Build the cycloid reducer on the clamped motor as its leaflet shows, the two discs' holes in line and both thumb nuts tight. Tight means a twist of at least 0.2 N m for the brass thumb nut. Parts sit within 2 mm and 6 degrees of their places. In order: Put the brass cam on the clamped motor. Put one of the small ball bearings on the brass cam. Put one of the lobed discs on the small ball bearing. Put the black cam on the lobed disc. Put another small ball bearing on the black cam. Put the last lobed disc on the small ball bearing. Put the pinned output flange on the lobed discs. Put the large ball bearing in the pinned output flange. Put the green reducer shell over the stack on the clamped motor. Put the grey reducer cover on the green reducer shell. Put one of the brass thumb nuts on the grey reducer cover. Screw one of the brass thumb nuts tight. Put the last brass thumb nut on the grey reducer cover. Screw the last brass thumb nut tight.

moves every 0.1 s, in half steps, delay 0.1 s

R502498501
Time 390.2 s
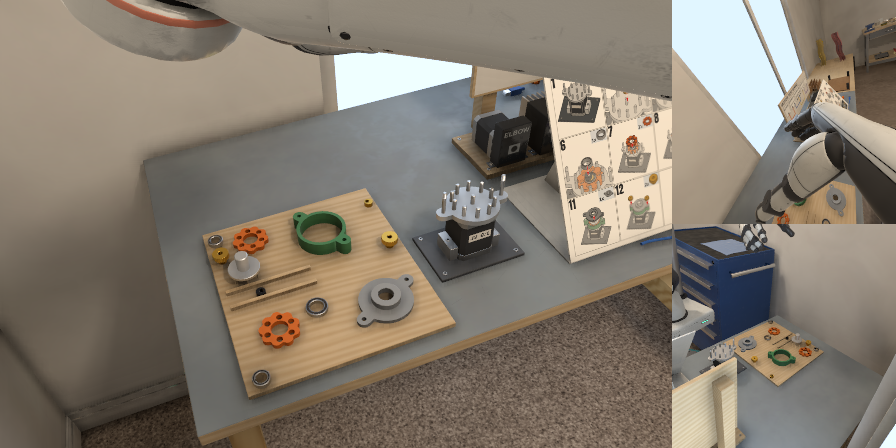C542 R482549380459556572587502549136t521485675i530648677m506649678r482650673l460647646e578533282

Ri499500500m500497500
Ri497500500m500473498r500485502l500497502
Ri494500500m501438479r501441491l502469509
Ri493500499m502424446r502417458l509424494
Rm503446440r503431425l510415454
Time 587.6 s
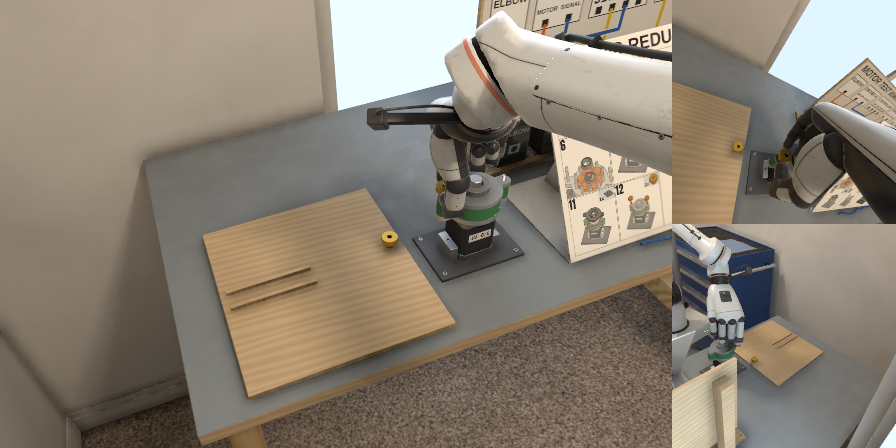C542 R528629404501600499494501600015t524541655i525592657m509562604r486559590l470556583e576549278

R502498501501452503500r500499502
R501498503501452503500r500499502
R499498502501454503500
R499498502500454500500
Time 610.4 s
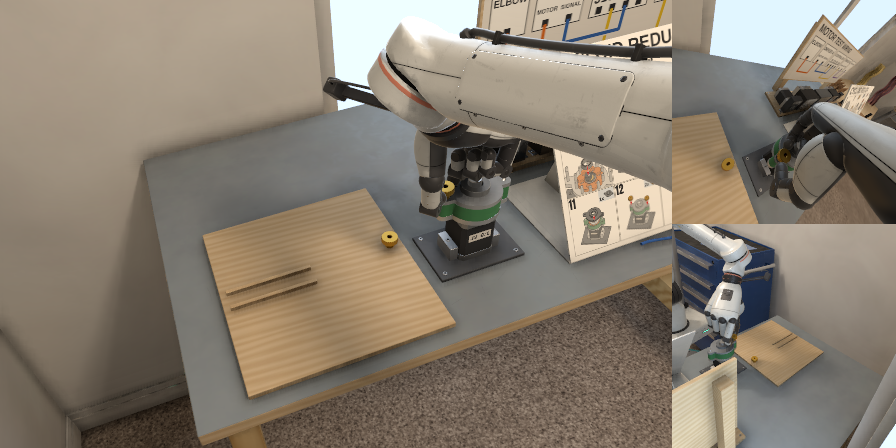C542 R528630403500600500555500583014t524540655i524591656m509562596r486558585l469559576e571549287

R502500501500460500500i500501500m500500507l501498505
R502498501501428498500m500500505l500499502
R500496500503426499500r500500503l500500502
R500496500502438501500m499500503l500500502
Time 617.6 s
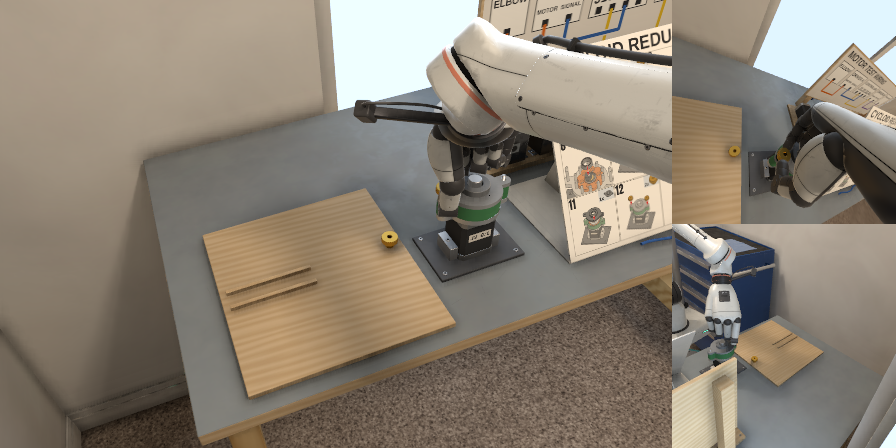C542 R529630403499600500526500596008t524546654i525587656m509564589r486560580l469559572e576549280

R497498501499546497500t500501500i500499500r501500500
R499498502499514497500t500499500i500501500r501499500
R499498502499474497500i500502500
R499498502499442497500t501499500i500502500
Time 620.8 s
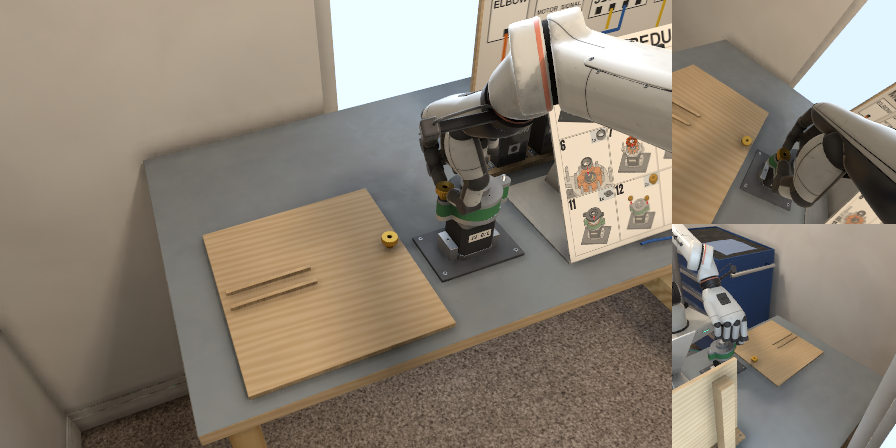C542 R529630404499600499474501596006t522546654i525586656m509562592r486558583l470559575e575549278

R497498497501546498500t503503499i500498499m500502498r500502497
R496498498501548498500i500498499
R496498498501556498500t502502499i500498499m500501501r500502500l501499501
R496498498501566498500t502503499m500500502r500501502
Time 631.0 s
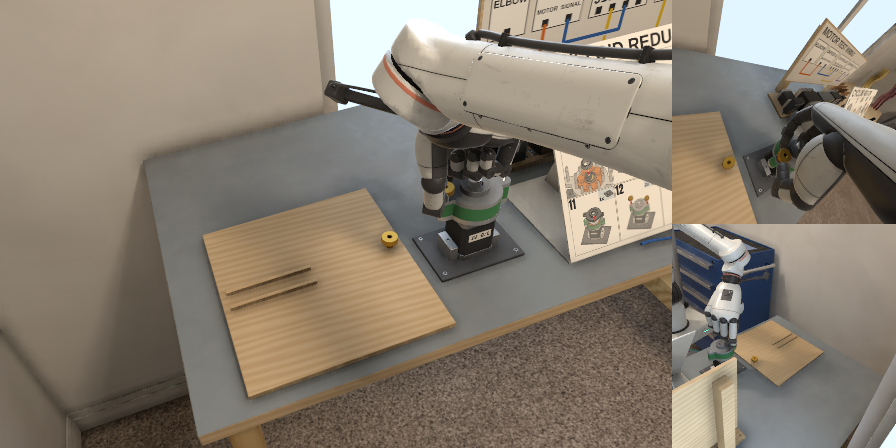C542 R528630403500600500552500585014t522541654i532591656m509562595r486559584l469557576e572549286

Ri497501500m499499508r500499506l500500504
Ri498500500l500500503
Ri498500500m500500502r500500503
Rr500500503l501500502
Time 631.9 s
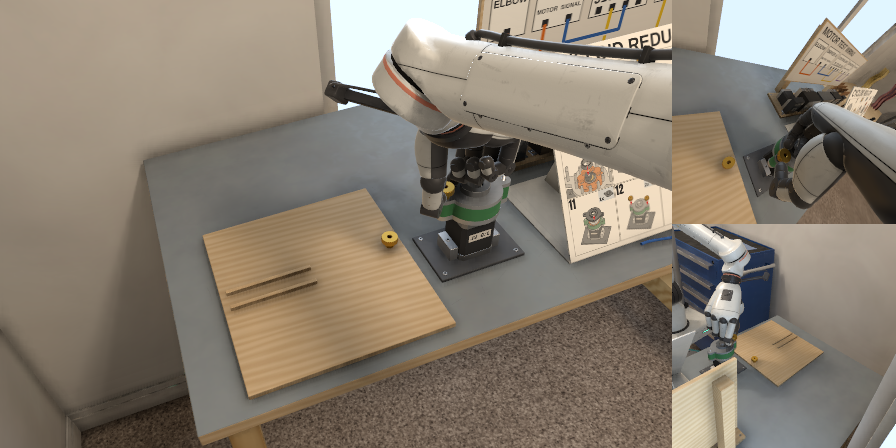C542 R528630403500600500552500585014t524541654i525592657m509562605r486557594l470556585e572549286

R502498501500432500500
R504496502502434501500
R502496501502438501500t500501500i500498499
R502496501502458501500t500507500i501493500
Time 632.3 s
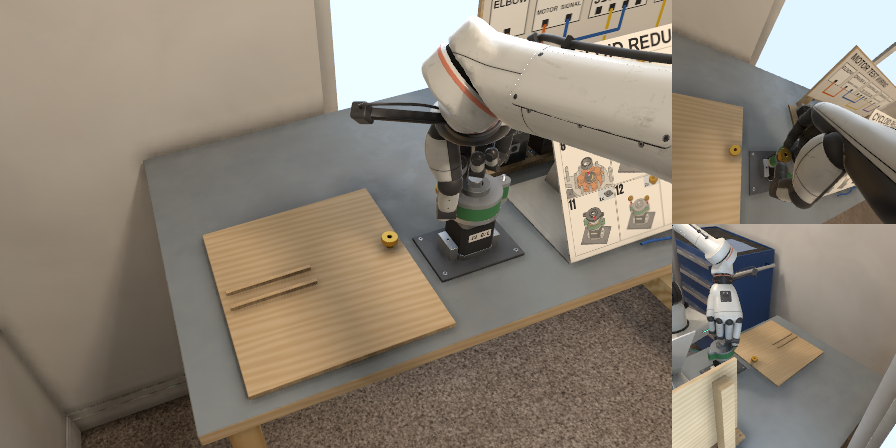C542 R528630404501600499512501599014t524541654i524592657m509561605r486557594l470556585e576549280

R502498501501482503500t500512500i501489500
R502498501501496503500t500503499i500497499m500500499r500500499l500500499
Rt501509495i501492494m500500496r500500496l500500497
R500500500502498501500t502518490i503484489m500500495l501500496
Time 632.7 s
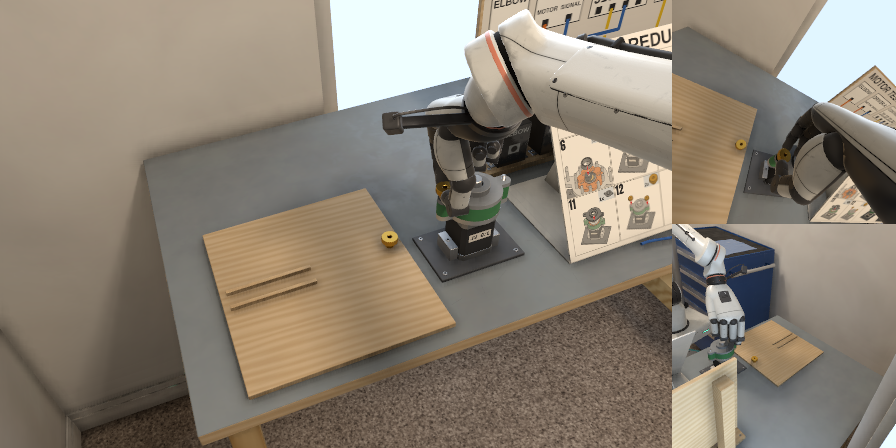C542 R528629404500600500492500600007t524546655i525587658m509561605r486557594l470556585e576549277

Rt503521490i504481489m500500495r500500496l501501496
R500496500499516502500t503522491i504480490m500500495r500500496l501501496
R500496500499540502500t502521491m500500496r500500496
R501496498500552500500m500500496r500501496l500501497
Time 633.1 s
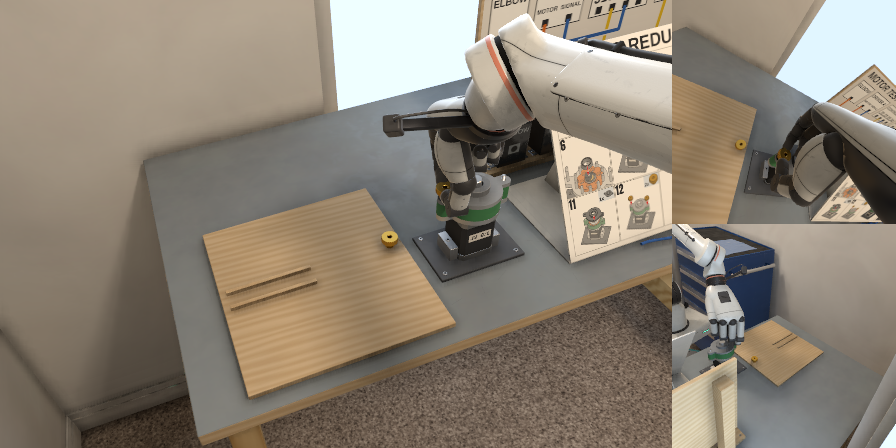C542 R528630404500600500497500600005t525547653i526586655m509562599r486557589l470557580e576549277

R500496500501554498500t504521490m500500496r500501496l500501497
R503496499501554498500m500500496r499501496l500501497
R503498499500556500500m500500496r499501496l500501497
R503498499500540500500
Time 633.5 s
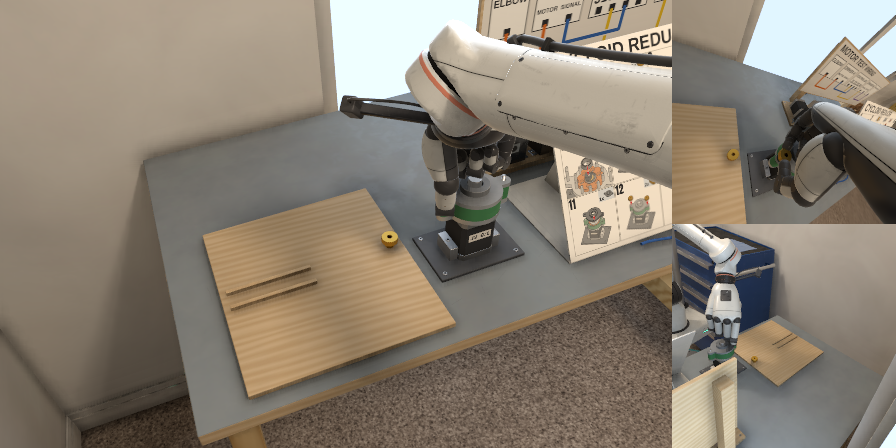C542 R528630403500600501540500592005t520548654i527585655m509562593r486558583l470558575e573548284

R503496499498518499500t509522490m500502497r500502497l500501498
hold
hold
Rt506515494i501487494
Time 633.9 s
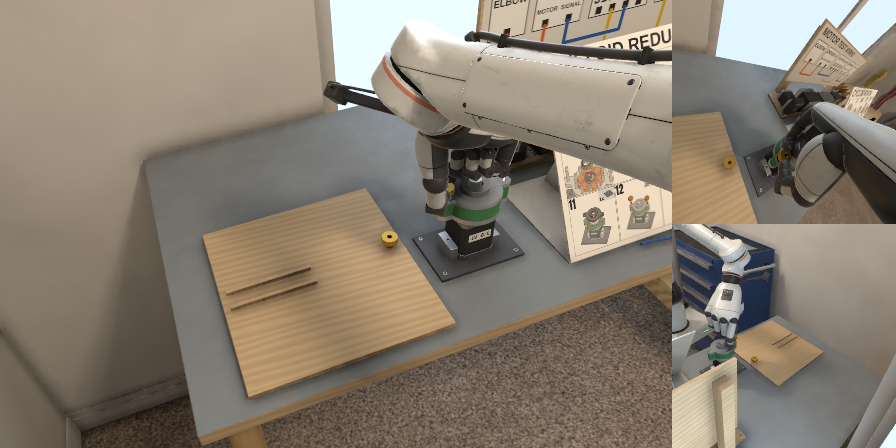C542 R528630403500600500552500586005t519548654i527585655m509563589r486560580l469559573e572549286

Rt501503499i500497499m500499501r500500501
Rt500499500i500501500
Rt501499500
Rt501499499i500502499
R503500499t501498499i500502499
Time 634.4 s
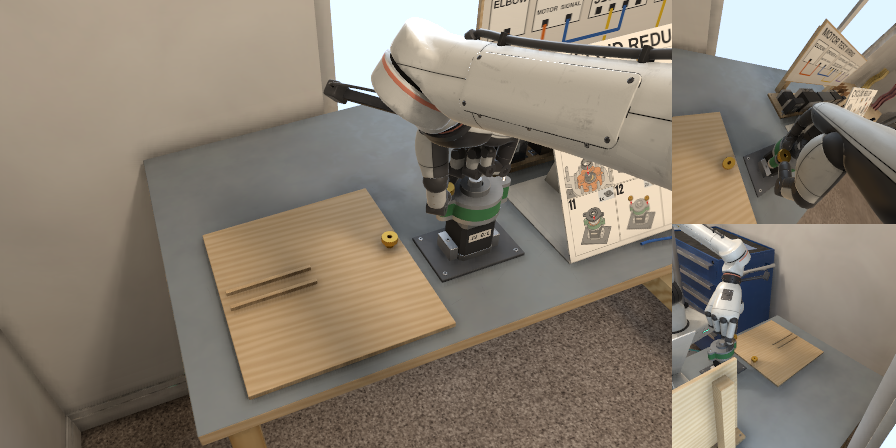C542 R528629403500600500552500585008t518545655i526587656m509563590r486560581l469559573e572549286

Rt500497500i500503500
Rt500497500
Rt501498500m500500501r500499501l500499502
Rt503499500i499501500m500499508r499500505l501498505
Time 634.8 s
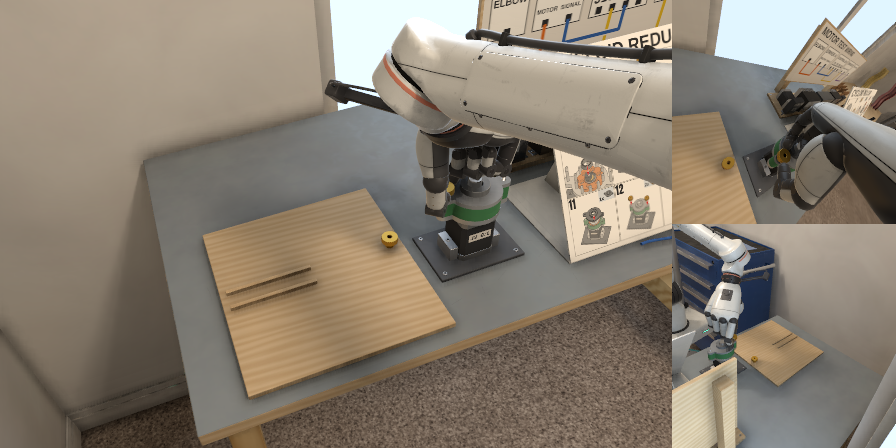C542 R528630403500600500552500585013t519542654i526590656m509563590r486560581l469559573e572549286

Rt504500500m500498510r500499505l500498504
Ri499501501m500499510l501498507
Rt502500501i499501501m500501507r500497505l501499506
Rm500501505r500497505l501499506
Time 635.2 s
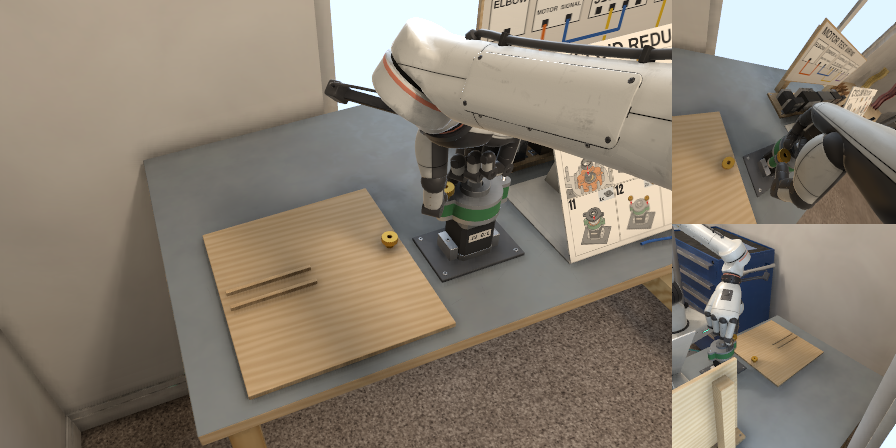C542 R528630403500600500552500585013t523541654i525591656m509561601r486558586l469556580e572549286

Rt501500500r500498504l500500503
Rt501500500r500500503l500500502
hold
R501498498500490500500r500501502
R500500500500458500500
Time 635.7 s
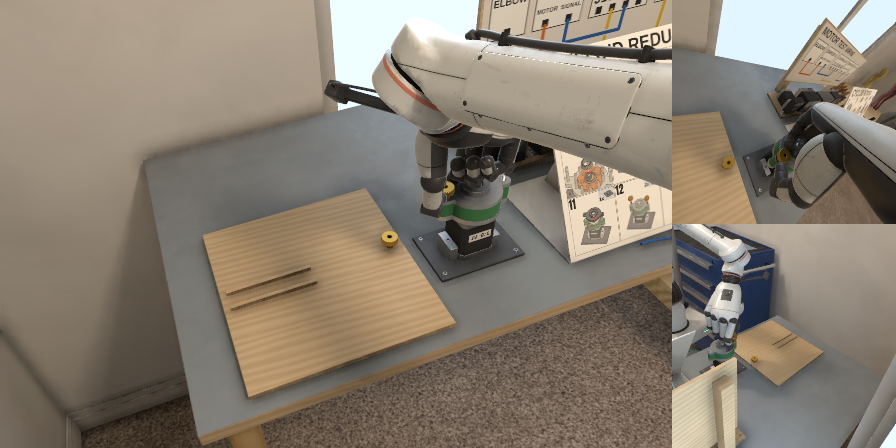C542 R528630403500600500552500585014t524541655i525592657m509562605r486556592l469556585e572549286

R502500501500434500500r500501501
R504498500500430500500
R502496501502436501500
R502496501504452502500t500506500i500494500
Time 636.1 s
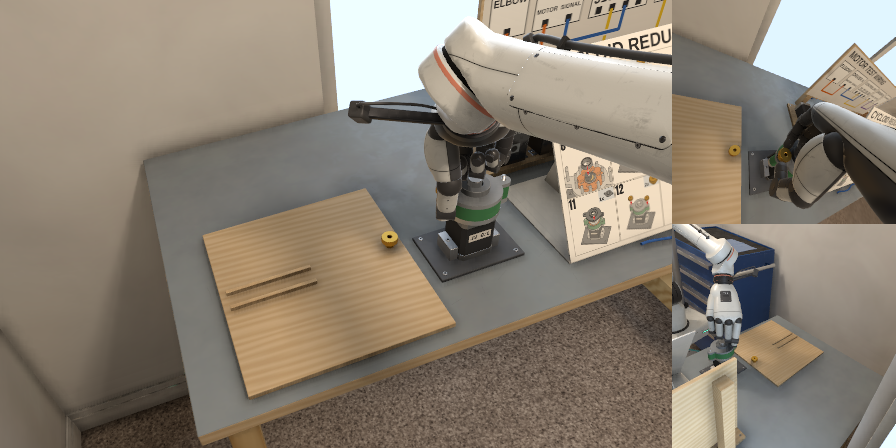C542 R528630403501600499515501599014t524541655i525592657m509562605r486557593l469556585e575549280

R502498501503478503500t500511500i501489500
R502498501501494503500t500502499i500497499l501500499
Rt501508496i501492495m500500497r500501497l501500497
Rt502517491i503484490m500500495r500500496l501500496
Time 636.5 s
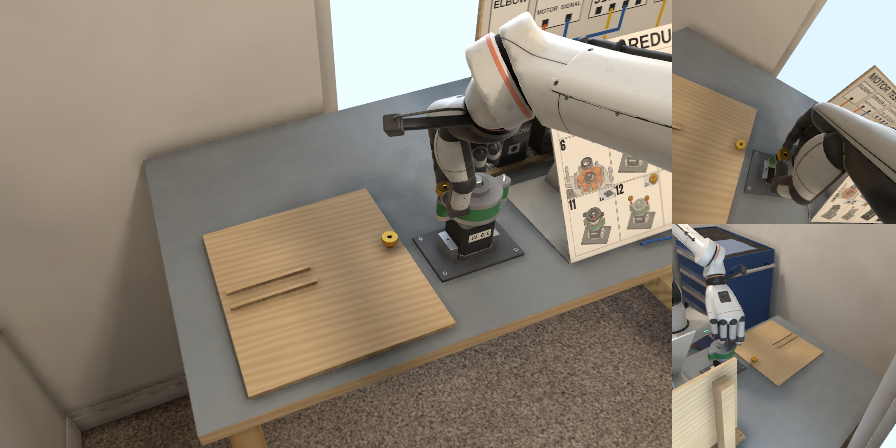C542 R528630404500600500492500600008t524545656i525588658m509562605r486557593l470556585e576549277

Rt503522489i504480488r500500496
R500496500500510500500i504481489m500500495r500500496l501501496
R499496497500532500500t502522490i504479489m500500496r500500496
R499496497500550500500m500500496r500501496l501501497
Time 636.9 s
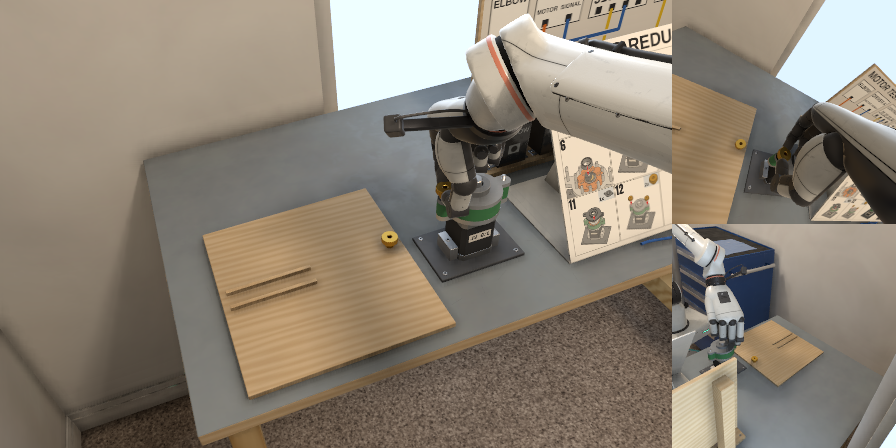C542 R529630404500600500495500600006t525547653i525587655m509562599r486557589l470556580e576549277

R500496500500554500500m500500496r499501496l500501497
R501496498500556500500t505521490i504480490m500500496r499501496l500501497
R501496498500556500500m500500496r499501496l500501497
R501496498501542498500t507520491i503482492m500501496r500501497l500501497
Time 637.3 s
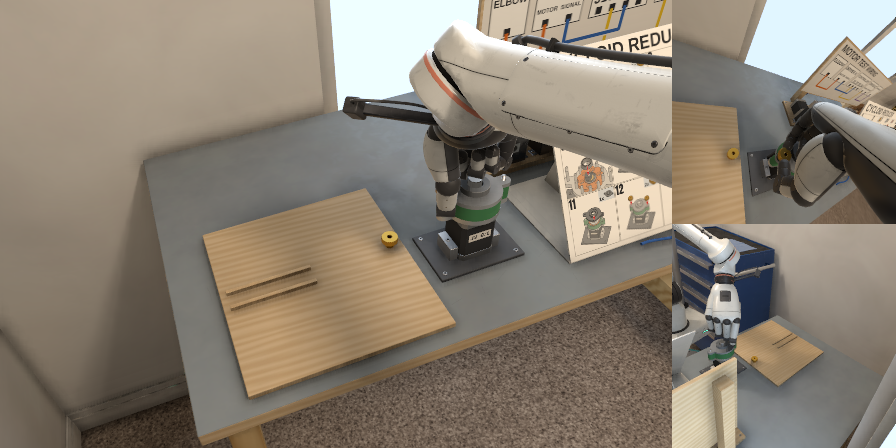C542 R528630403499600500534500594005t520548654i525586655m509562594r486558584l470558576e574548282

R501496498499520497500i503482491r500502497
R503496499498506499500t509521489i503481490m500502498l500501498
R503498499t510521489r499502499
Rr499502499
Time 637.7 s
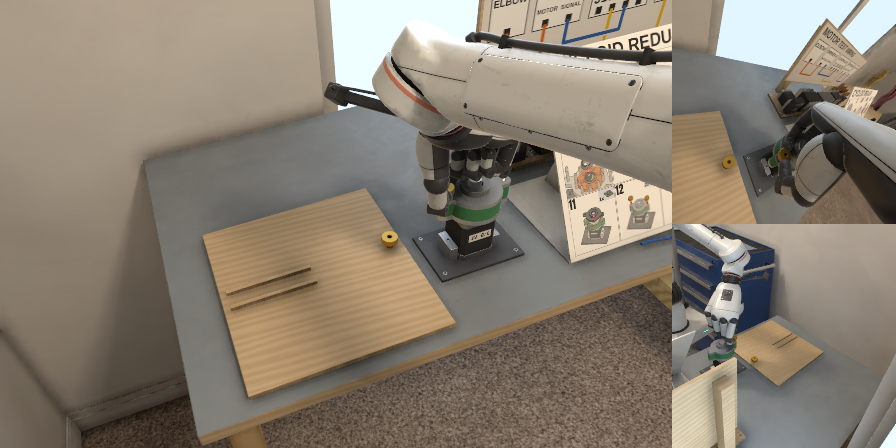C542 R528630403500600500551500586005t519548654i526586655m509563590r486560580l469559573e572549286

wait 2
Rt506511495i502490496
Rt499500500i500499500r500499500
Rt500499500i500501500
Rt500499500i499502500
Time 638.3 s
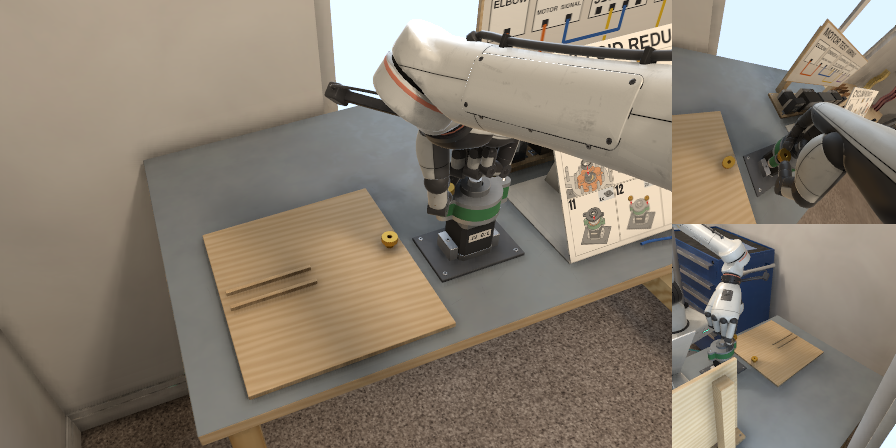C542 R528630403500600500551500586008t518546654i525586656m509564589r486560579l469560572e572549286

Rt501499499
Rt501498499i500502499
Rt501497499i500503499
hold
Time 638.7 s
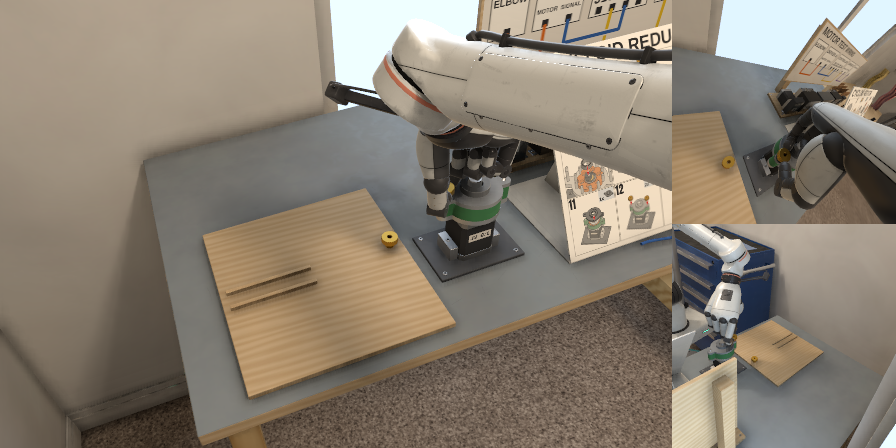C542 R528630403500600500552500586012t519544653i525590655m509564589r486560579l469560572e572549286

Rt501498501m500499503r500499502l500499502
Rt503499501i500501501m500499508r500498506l501498505
Rt504499501m500499508r501496506l501496506
Rm500500509r501499509l501498507
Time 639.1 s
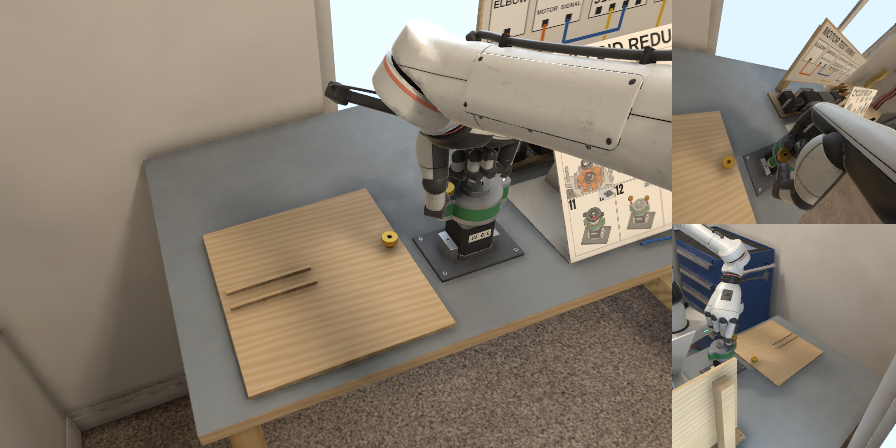C542 R528630403500600500552500586014t521541654i525591656m509563595r486558584l469558575e572549286

Rt502500501m500499508r500500506
Rt502500500m500499506r499501505l500501504
Rm500500504r499500503l500500502
Rr500500503l500500502
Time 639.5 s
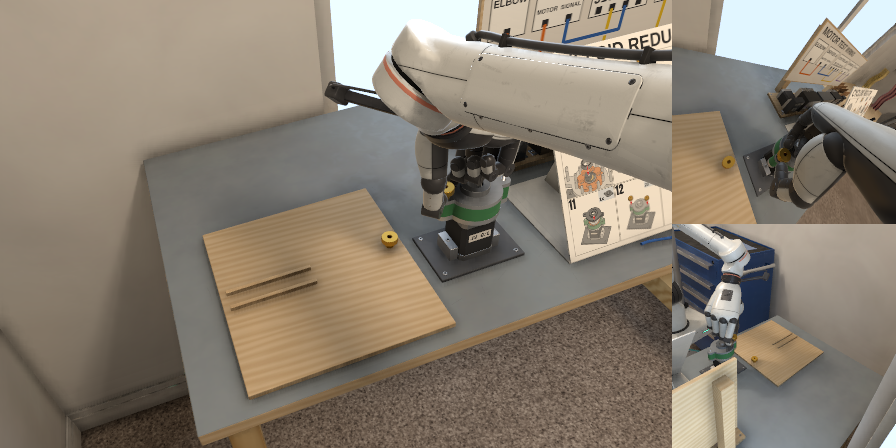C542 R528630403500600500552500586014t524541655i525592656m509562604r486557591l469557582e572549286

hold
R499496502t500498500i499502500l501499502
R497492507
R490490518
R481488533499498497500
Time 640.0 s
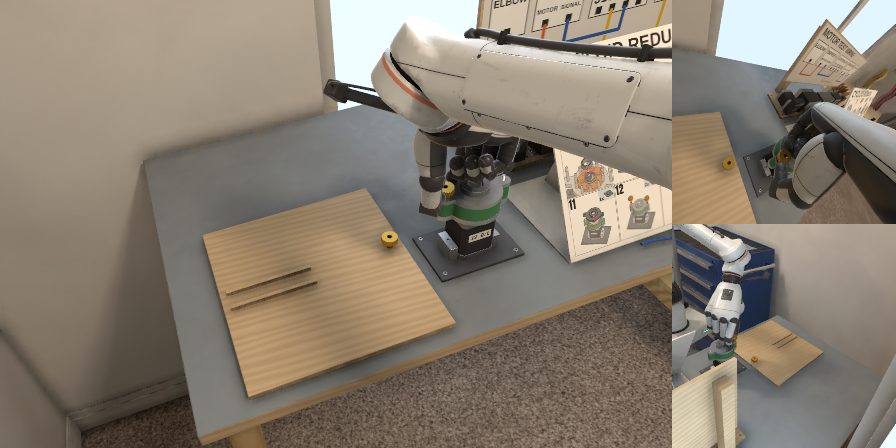C542 R528629404500600500552500586017t524540654i524593656m509562605r486557594l470555584e571549287

R472490549499496497500t500497500i500503500
R462492564499496497500
R454494576497496497500
R444496585498494495500
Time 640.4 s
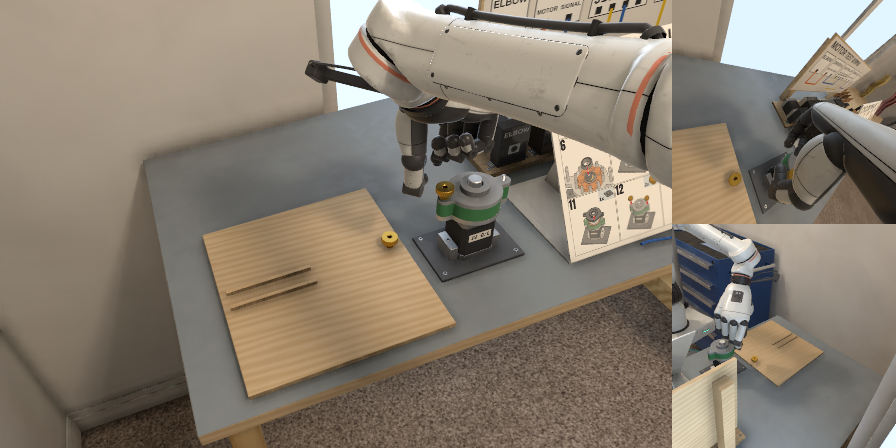C542 R521627416502600498550500587021t524537654i524596656m509562605r486557594l470555585e562551302

R440502585499490493500
R432510578497488492500
R441524540496486489500
R466540477497484488500
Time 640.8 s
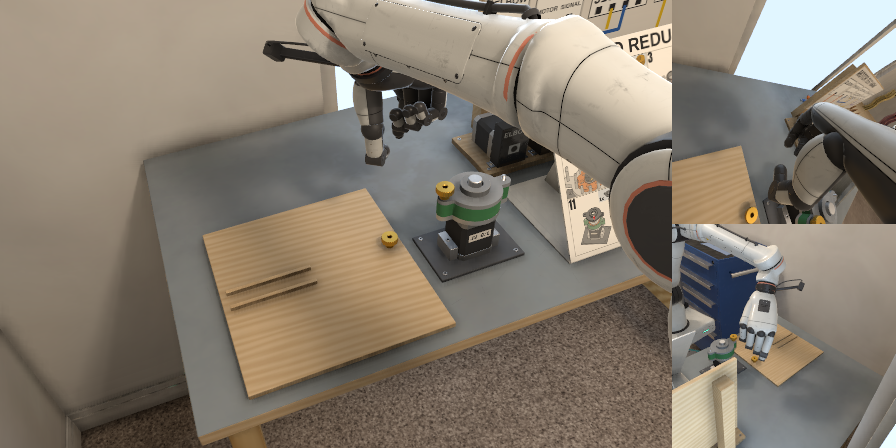C542 R509628432508600495544501590021t524537654i524597656m509562605r486557594l470555585e551558317

R492546427498484488500
R512544411501488494500
R517542420500492496500
R518542434497496497500
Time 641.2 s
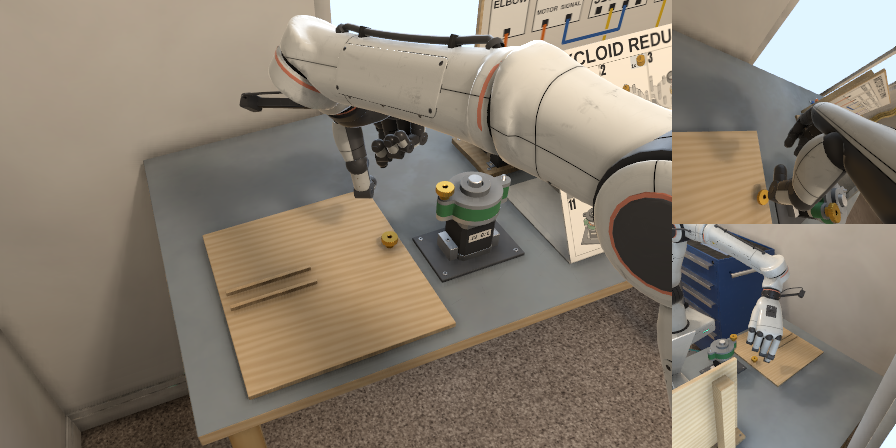C542 R506638421517598494534500594021t524537654i524597656m509562605r486557594l470555585e552556311

R513542449
R510538465498498499500
R507530479
R505524489
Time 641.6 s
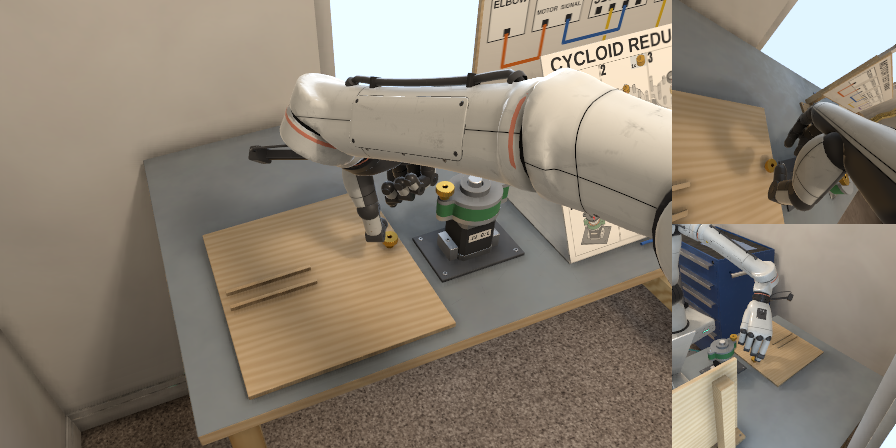C542 R509647410519598494532499595021t524537654i524597656m509562605r486557594l470555585e555553305

R502514496
hold
hold
hold
